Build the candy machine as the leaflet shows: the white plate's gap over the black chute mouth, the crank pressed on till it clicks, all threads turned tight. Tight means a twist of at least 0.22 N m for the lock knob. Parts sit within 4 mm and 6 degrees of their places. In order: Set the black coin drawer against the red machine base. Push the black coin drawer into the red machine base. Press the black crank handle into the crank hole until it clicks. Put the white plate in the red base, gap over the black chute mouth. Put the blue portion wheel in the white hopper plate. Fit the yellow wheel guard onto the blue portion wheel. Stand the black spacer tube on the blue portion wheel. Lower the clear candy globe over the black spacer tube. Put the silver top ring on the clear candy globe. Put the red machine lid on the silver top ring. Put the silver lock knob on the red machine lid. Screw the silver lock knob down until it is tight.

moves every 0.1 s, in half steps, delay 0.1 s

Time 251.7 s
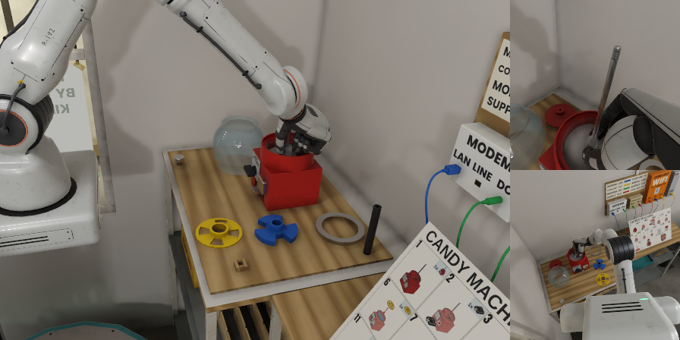C530 R526636513477591536584500554004t522548676i522585677m509561602r486557591l470556582e434516454

Rt501512497i502488497m500500495r500500496l501501496
Rr500500496
Rt501513496m500500496r500501496l500501497
Ri502488496m500500496r500501496l500501497
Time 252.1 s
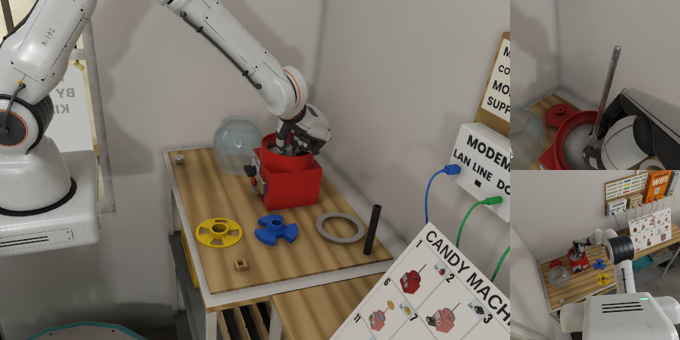C530 R526636513477591536584500554004t522548676i523584678m509561597r486557586l470557578e434516454

R498498500500502500500
Rm500500496r500501496l500501497
R498498500500504500500
R498498498500506500500m500501497r499501497l500501498
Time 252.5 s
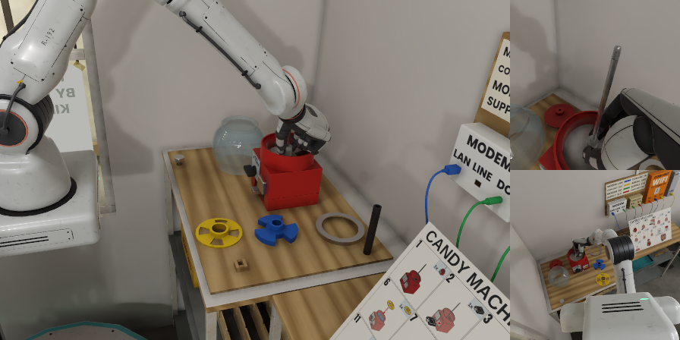C530 R526636513478591536585500553004t522548676i523584678m509562592r486558582l470558574e434516454

R498498498500506500500
R498498500500506500500m500502498r499502499l500501499
hold
R498498498500504498500
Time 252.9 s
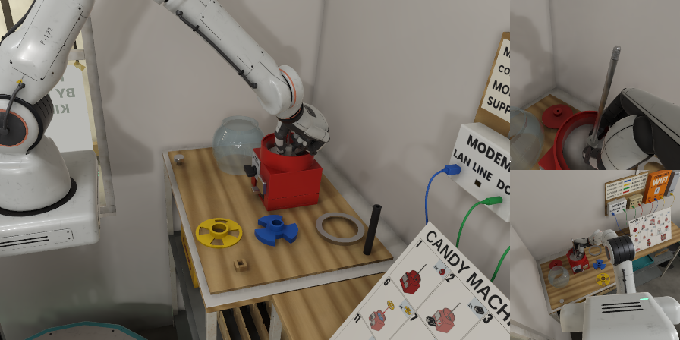C530 R526636513479591537587500549005t522548676i523584678m510563589r486559580l469559573e433515454

R498498498500506498500i501488496r500502499
R498496500500506500500
R498496500500504500500
hold
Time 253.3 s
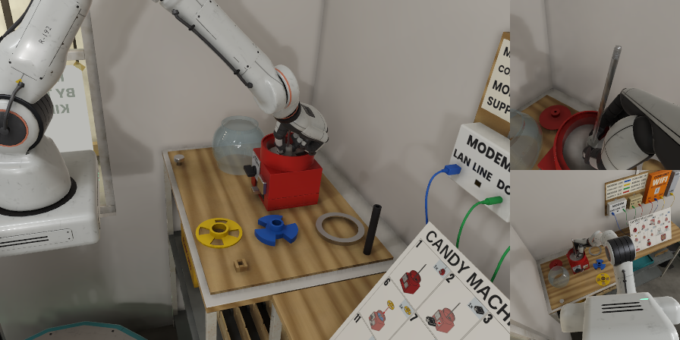C530 R526636513481591538589500546005t521548676i522584677m510564589r486561579l469560572e432514454

hold
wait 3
R500496498
hold
hold
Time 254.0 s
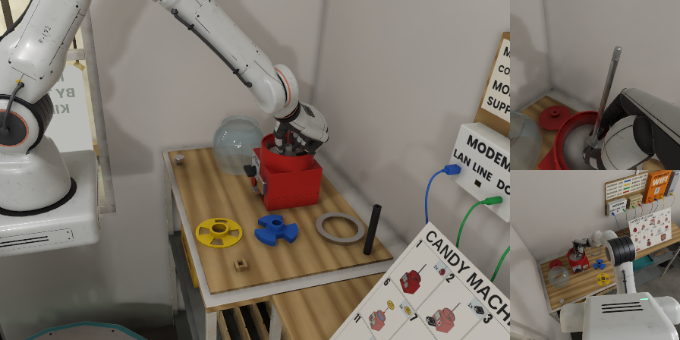C530 R526635513481591538589500546005t521547676i522584677m510564589r486561579l469560572e432514454

Rt501510497i501491497
Rt500503499i500497499
Rt500499500i500501500
Rt500499500
Rt500499500i500502500
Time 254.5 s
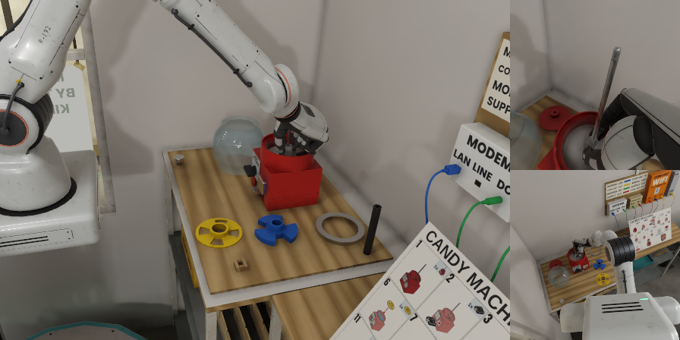C530 R526635513481591538589500546008t521545676i522585678m510564589r486561579l469560572e432514454

Rt500498500i499503500
Rt500495500i499506500m500499502r500499502l500499502
Rt500491500i499509500m500500503l500500504
Ri499508500m499498510r500497508l500498505
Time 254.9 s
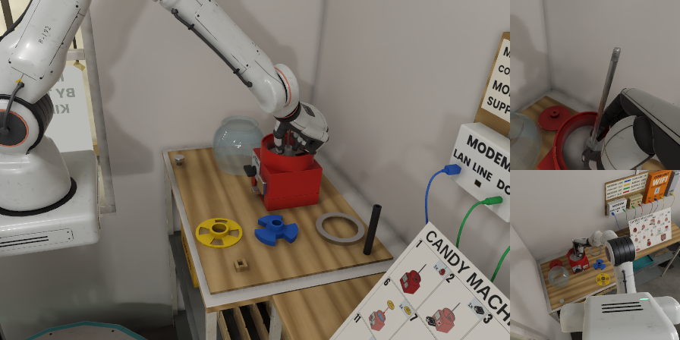C530 R526635513481591538589500546016t521540676i521591677m510563590r486560581l468559574e431514454

Rm499499506r500498505l501497508
Rm499499510r500496506
Rm500500507r500497505l501500504
Rm500500507l501500502
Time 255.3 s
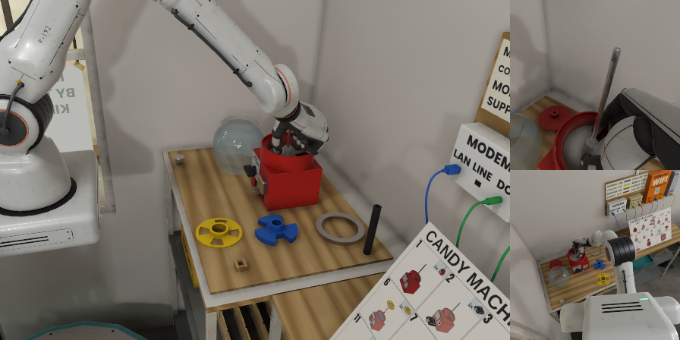C530 R526635513481591538589500546022t521536676i521597678m509561601r486556589l469556582e431514454

Ri500500501r500500503l501500502
Rm500501503r500501502
Ri500499500r500501502l500499502
Rr500501502
R498496498
R502480494r500501501l501500500
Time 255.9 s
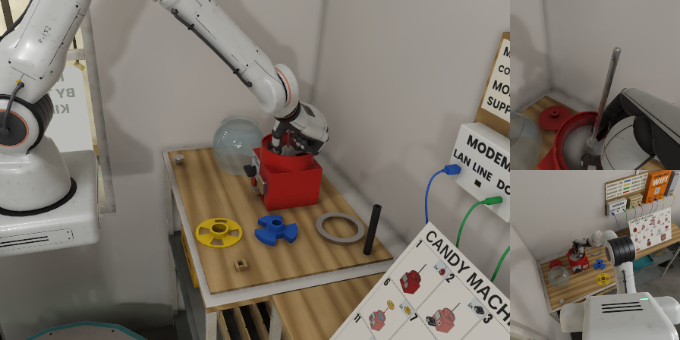C530 R526635513481591538589500546023t521535676i521597678m509562606r486556593l469555585e431514454

R503464490500496500500
R509456481500494500500
R515456473500494500500
R524462461500492500500
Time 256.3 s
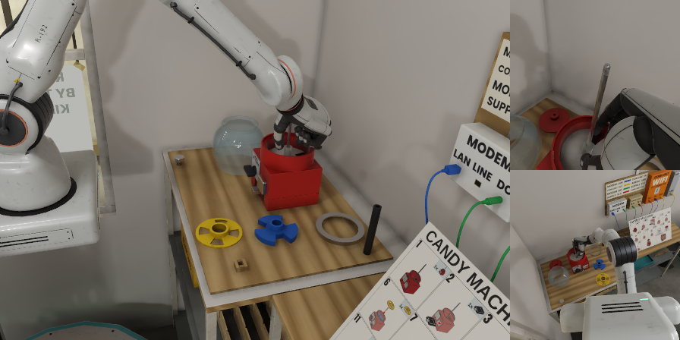C530 R528628510480591537588499548023t521535676i521597678m509562606r486557594l470556585e429513452

R530468454500490500500
R528476456500492502500
R520482467500494500500
R509490481
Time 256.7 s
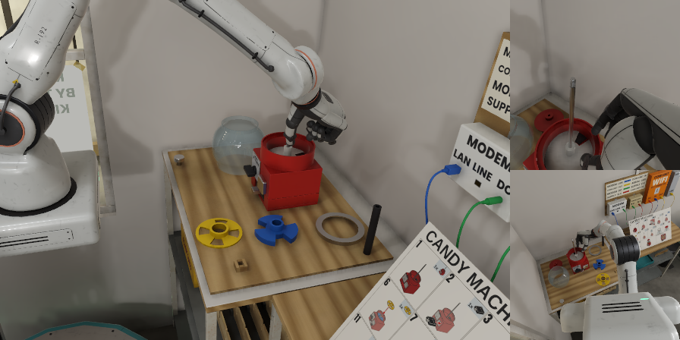C530 R534622501478591536585500553023t521535676i521597678m509562606r486557594l470556585e433514449

hold
hold
hold
hold
R493508482t500497501i500504500
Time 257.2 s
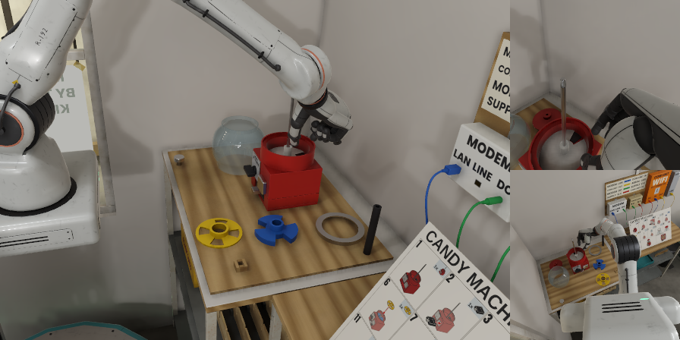C530 R535621500478591536584499554023t521535676i521597678m509562606r486557594l470556585e433515449

R488518463500502500500t500495501i500505500
R483532441500504500500
R478540427500504500500
R475546417500504502500
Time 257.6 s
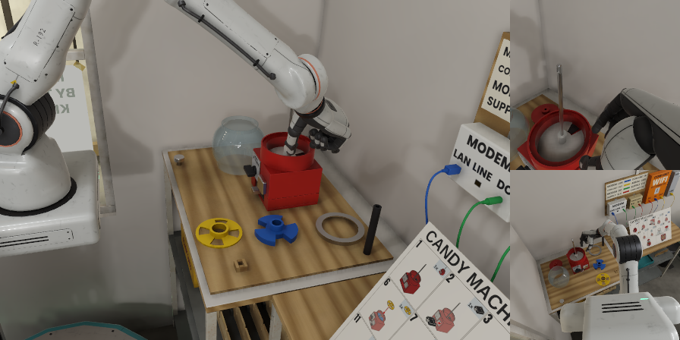C530 R532627490479591536585499552030t521531677i522602678m509562606r486557594l470556585e433514445

R473550413500504502500
R473554417500504500500
R476556425498504500500
R477562437498504502500
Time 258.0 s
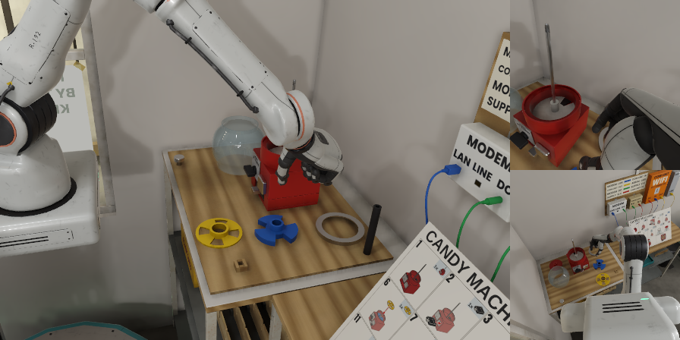C530 R527638472480591537587499549030t521531677i522602678m509562606r486557594l470556585e435516438

R479566451498504502500
R484554469498504500500
R489538481
R491518490
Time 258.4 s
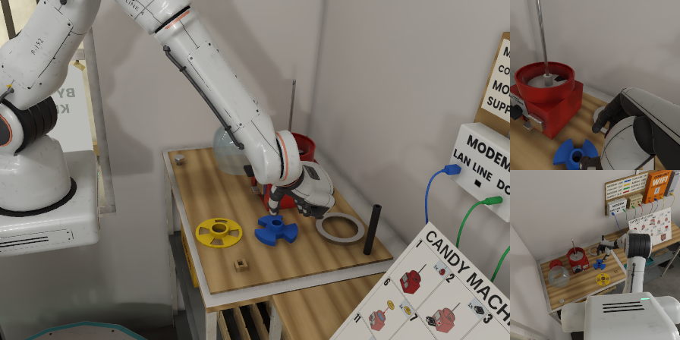C530 R524651463480590538589500546030t521531677i522602678m509562606r486557594l470556585e439520434

hold
hold
hold
hold
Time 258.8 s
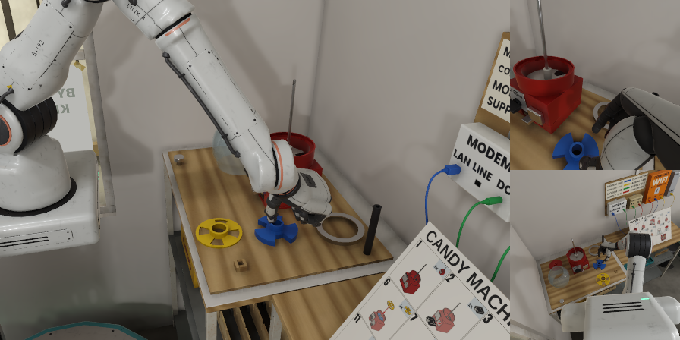C530 R523652462480591537589500546030t521531677i522602678m509562606r486557594l470556585e440520434

hold
R493508510
R487518521
R483526525502502500500
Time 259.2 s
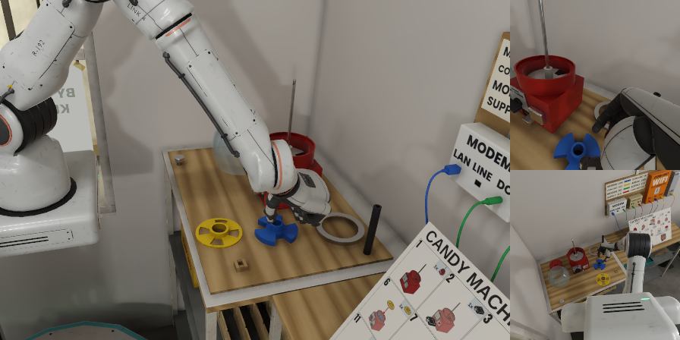C530 R522654464480591537588500547030t521531677i522602678m509562606r486557594l470556585e440520435

R483528525
R487528519
R491526511
R494524504
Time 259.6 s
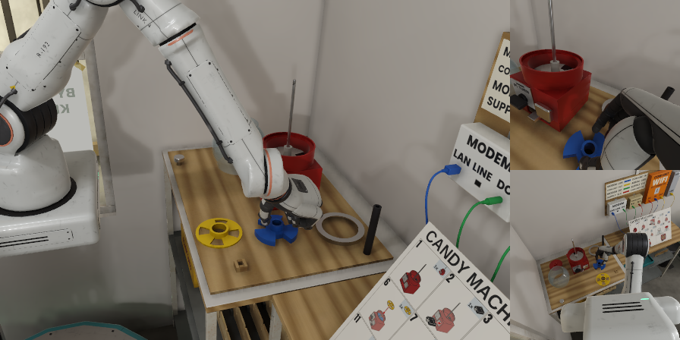C530 R520661468480590538589500546030t521531677i522602678m509562606r486557594l470556585e443522436

R496520500
R498512500
hold
hold
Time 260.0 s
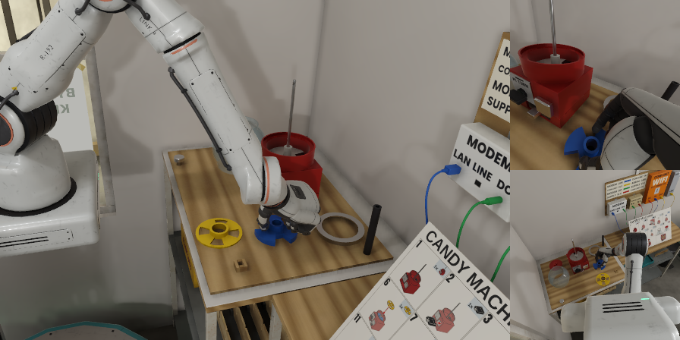C530 R519664468480590538589500546030t522531677i522602678m509562606r486557594l470556585e445524435

Rt500506500i500497500
Rt500511500i500491500
R498500500t500515499i500488500
Rt499508499i500488500
Rt499500500i500494500
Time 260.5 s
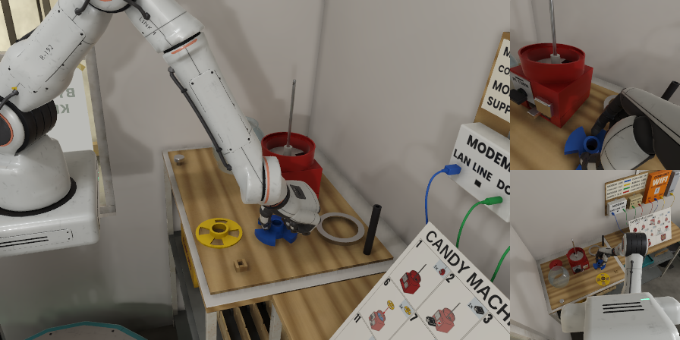C530 R519664468480591538589500546015t522541677i522593678m509562606r486557594l470556585e445524435

Rt499503499i500496499m500500499
Rt500511497i501491497m500500496r500501497l500500497
Rt501518495i502486495m500499495r500500496l501500496
Rt501518495i503484495m500500495r500500496
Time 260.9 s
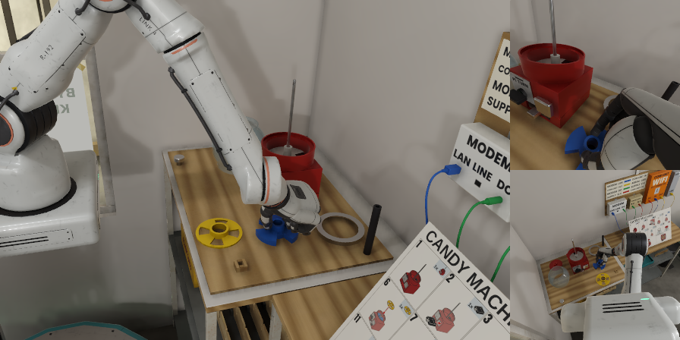C530 R519664469480591538589500546014t522541677i521591678m509562603r486557592l470556583e445524435

Rt500515496i502485496m500500495r500500496l501501496
Rt500510498i501491498m500500496r500500496
Rt500507498i501492498m500500496r500500496l501501497
Rm500500496r499501496l500501497
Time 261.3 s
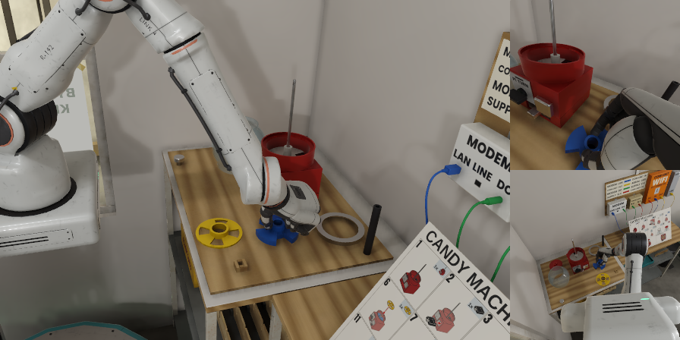C530 R519664469480590538589500546013t522542676i522591678m509562598r486557587l470557579e445524435

Rt500508498m500500496r499501496l500501497
Rm500500496r499501496l500501497
R498500500m500500496r500501496l500501497
hold
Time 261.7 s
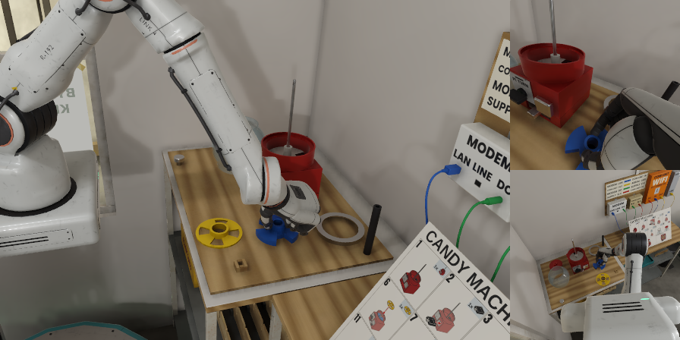C530 R519664469481590538589500546014t522541676i522591678m509562593r486558582l470558575e445524435

Rt500509498i501491498m500501497r500502498l500501498
Rt500511498i501489497m500502498
Rt501513497i502488496r499502499
Rt501515497i502486496r499502499
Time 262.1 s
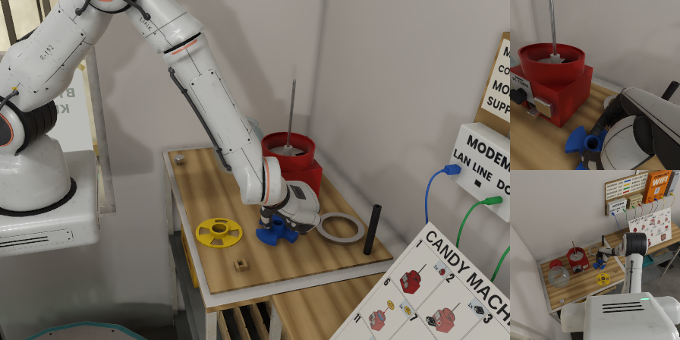C530 R519664469480590538589500546014t522542676i522591678m510564589r486560580l469559572e445524435

R498490500t501517495i502483495
R498472500t501518495
R500444502t500512497i502488497
R502420500t500507498i501492498
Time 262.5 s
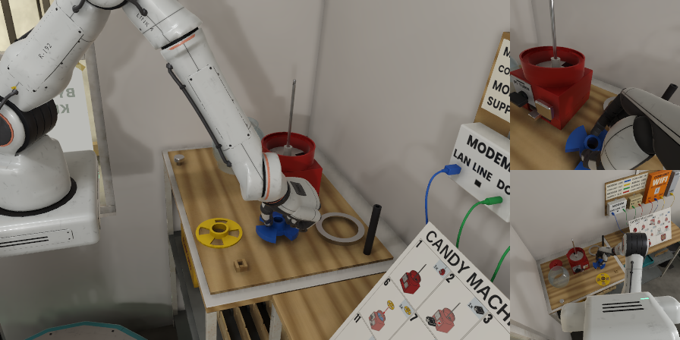C530 R520658469481590538589500546014t523542676i521591678m510564589r485561579l469559572e441521436

R504406500t500509498i501490498
R508398502t500511497i502488497
R512392503t501513497i502486497
R510392505t501515496i502485496
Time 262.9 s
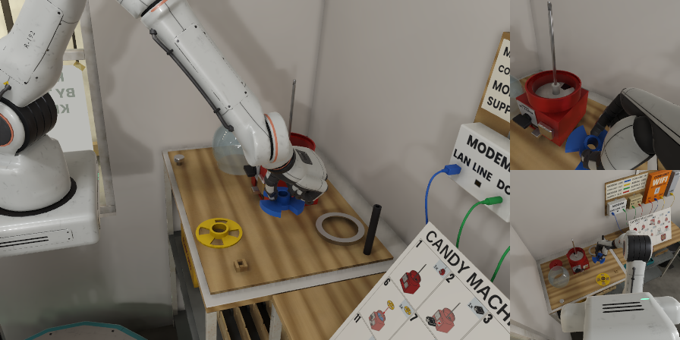C530 R522637469481591538589500545014t522542676i521591678m510564589r485561579l469559572e429513439

R511392511t501517496i502483495
R511390517i503483495
R511394523
R512396529
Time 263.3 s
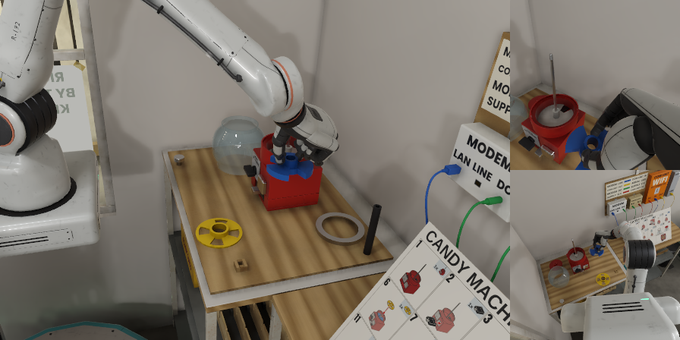C530 R524614472481591538589500545014t522542677i522591678m510564589r485561579l469559572e419508441

R510400536
R510402541
R511400545
R511402547
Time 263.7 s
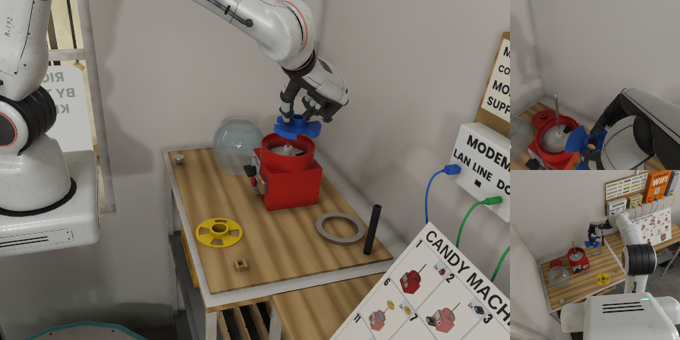C530 R527592481481591537589500546014t522542677i522591678m510564589r485561579l469559572e413505444

R511408547
R509420546
R505440552
R502468566
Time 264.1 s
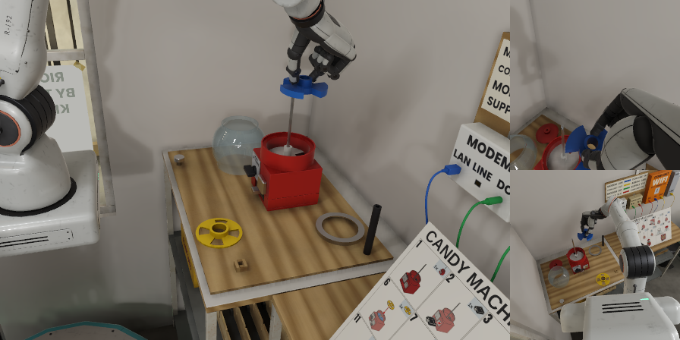C530 R529575492480591537589500546014t522542677i522591678m510564589r485561579l469559572e411505447

R498496576
R495514584
R488518573
R483512551
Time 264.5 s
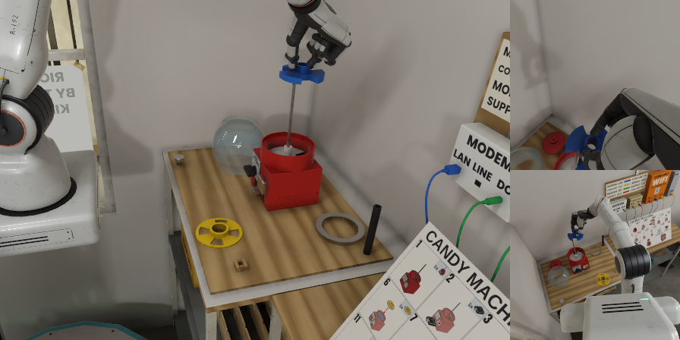C530 R528577509480591537589501546014t522542677i522591678m510564589r485561579l469559572e412505450

R483502527t502517495
R490498509
hold
hold
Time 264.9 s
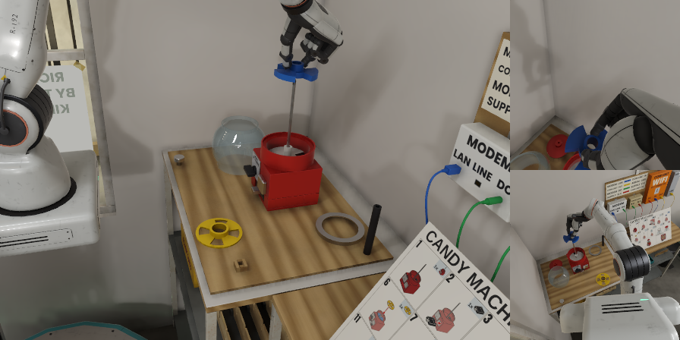C530 R526577513480591538589500546014t523542676i522591678m510564589r485561579l469559572e411505451

hold
R498498498
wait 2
R496514498498500500500
R494532498498500498500
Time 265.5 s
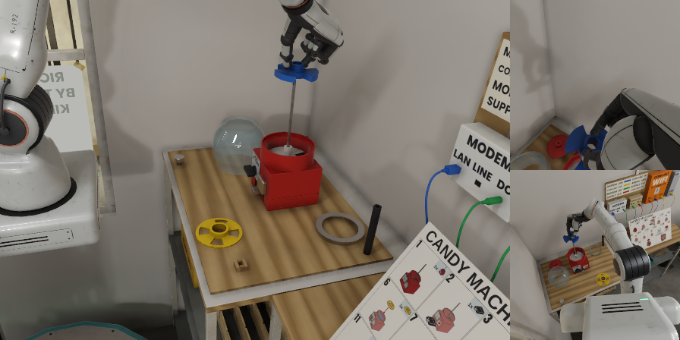C530 R526579513480591537589500546014t523542676i522591678m510564589r485561579l469559572e411505451

R494550498498500498500
R496562498
R498576498
R498586498
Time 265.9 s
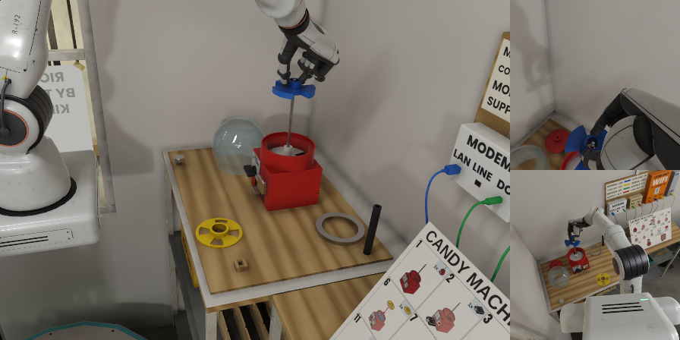C530 R526593513481591536589500546014t523542676i522591678m510564589r485561579l469559572e413506451

R498594498
R498594498
R498590498
R498580498
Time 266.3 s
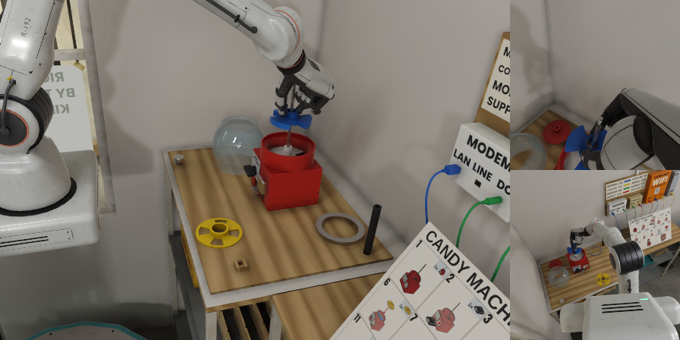C530 R526613513481591536589501546014t523542676i522591678m510564589r485561579l469559572e421509453

R498558498
R498540498
R498516498
hold
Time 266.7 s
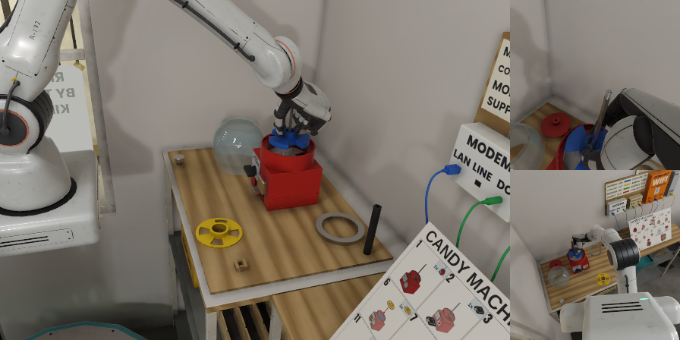C530 R526623513481591536589500546014t523542676i522591678m510564589r485561579l469559572e425511453

R498496498
hold
hold
R498506498
R498512496500498500500
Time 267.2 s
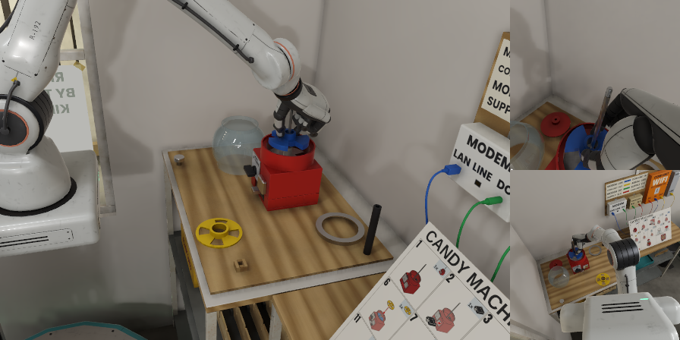C530 R526624513481591536589500546014t523542676i522591678m510564589r485561579l469559572e425511454

R498512496
R500504496500498500500
R498504498
R498504498
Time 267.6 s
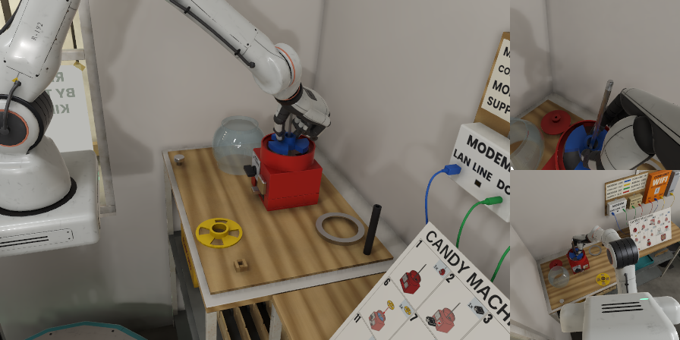C530 R526626512480591536588500547014t523542676i522591678m510564589r485561579l469559572e427511454

R498506500
R498506500
hold
hold
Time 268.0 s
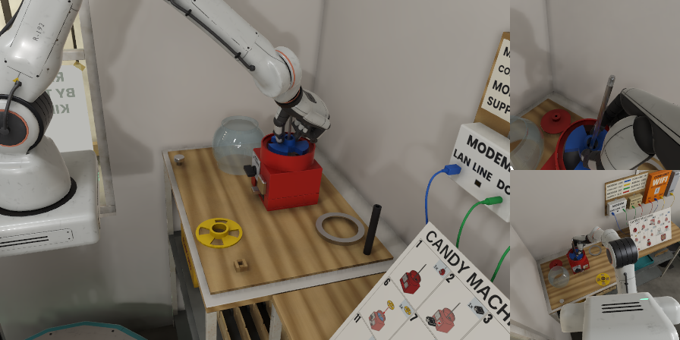C530 R526628513480591536588501547014t523542676i522591678m510564589r485561579l469559572e427512454

hold
R498510498
R500524498
R500530498
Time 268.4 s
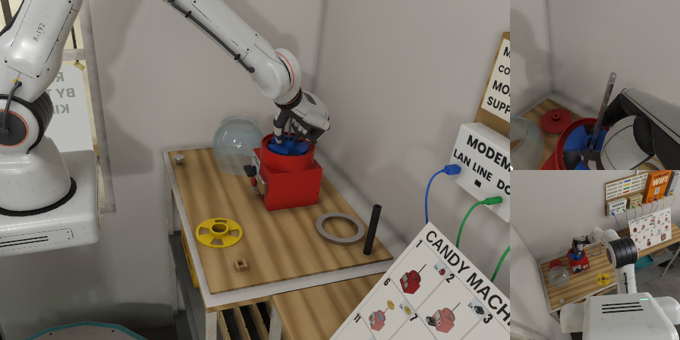C530 R526630513480591536588501547014t523542676i522591678m510564589r485561579l469559572e429513454

R498524498500500498500
R496512498
hold
hold
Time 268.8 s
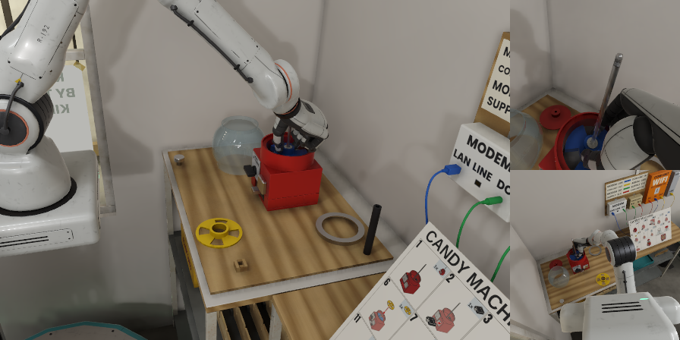C530 R526634513481591536588500547014t523542676i522591678m510564589r485561579l469559572e430513454

R500498500t501513497i502487496
Rt500504499i500495499
Rt500499500i500501500
R498498498t500499500i500501500
Rt500499500i500502500
Rt500498500i500502500
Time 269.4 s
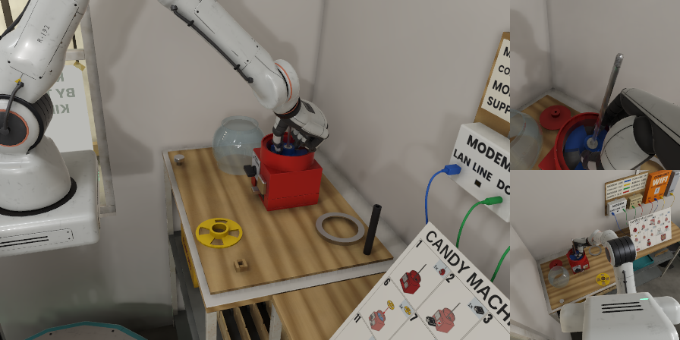C530 R526634513481591536588500547017t523540677i522593678m510564589r485561579l469559572e431514454

Rt500494500i500506500m500499502r500499502l500499502
Rt499493500i500507500m500499508
Ri500505500r500497508l501497507
Rm499500509r500498506l501499504
Rm499499508r501496506l501498507
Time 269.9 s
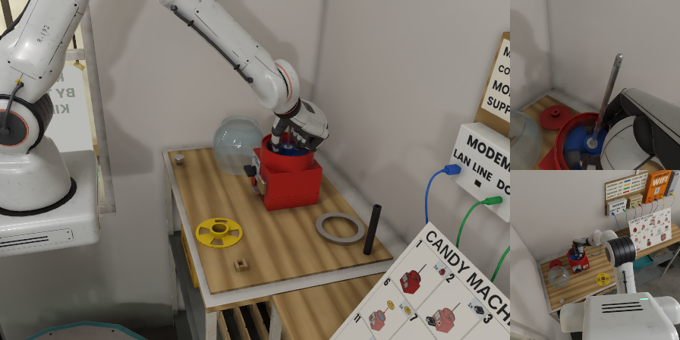C530 R526634513481591536588500547027t522533677i522600678m510563596r486558585l469557577e431514454

Rt499499500m499500503r500498505l501499506
Rm500500503
Rm500500503r500500503
Rm500500503r500501502l501500501
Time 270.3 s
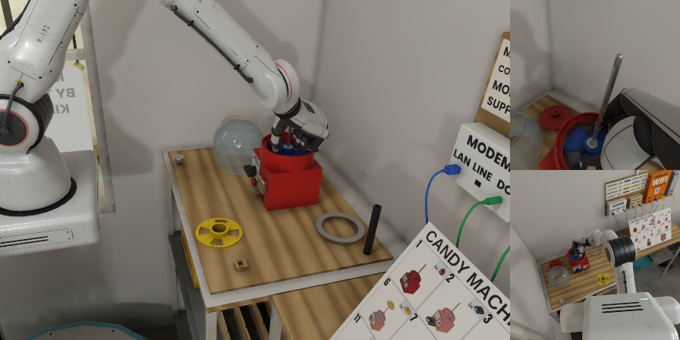C530 R526634513481591536588500547027t522533677i522601678m509562602r486556591l469556584e431514454

Rm500500503r500501502
Rr500501502
R498496498
R500480494500504500500
R501464488500508500500
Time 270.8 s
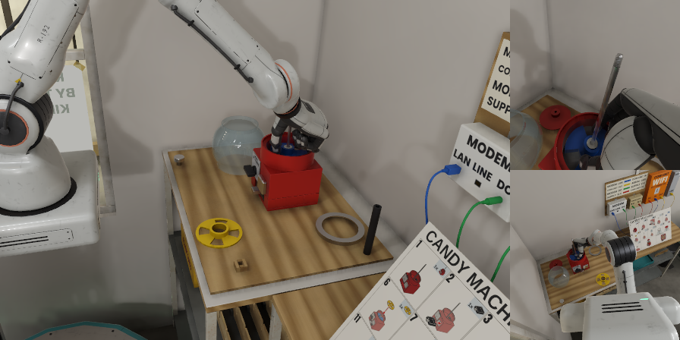C530 R526634512481591536588500547027t521533677i522601678m509562605r486557594l470556584e430513454

R505454478500510500500
R506456470500512500500
R510462457500514500500
R511470447500516500500
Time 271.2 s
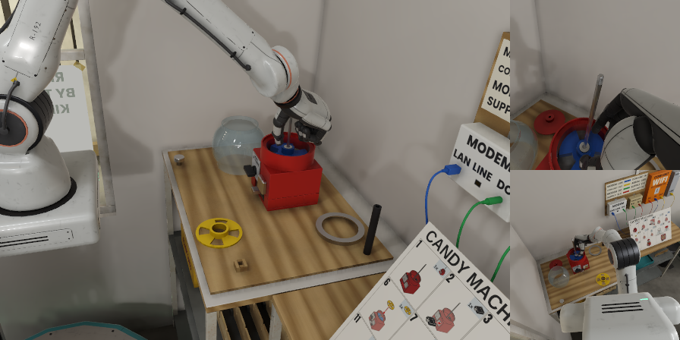C530 R528624507484591537592500539027t521533677i522601678m509562605r486557594l470556584e423510452

R511478449500514500500
R508482462498510500500
R503490480498506500500
hold
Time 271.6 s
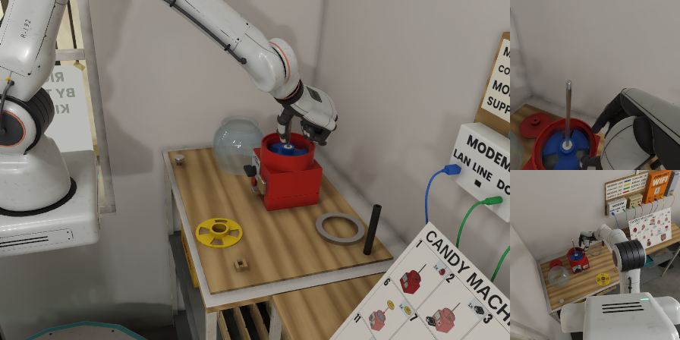C530 R530620498488592538595500530027t521533677i522601678m509562605r486557594l470556584e420508450

R498498498
R498498498
Rt500498500i499502500
R489498491500494500500t500492500i499508500
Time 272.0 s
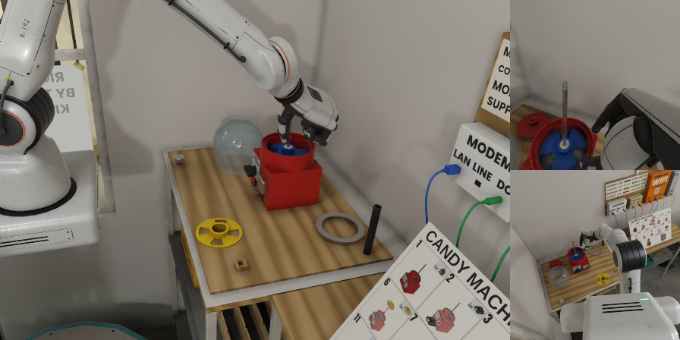C530 R530620498488592538596500530028t521532677i522601678m509562605r486557594l470556584e420508450

R481496481502486502500i500507500
R472496469502476502500
R466496462502468504500
R462498458504464504500
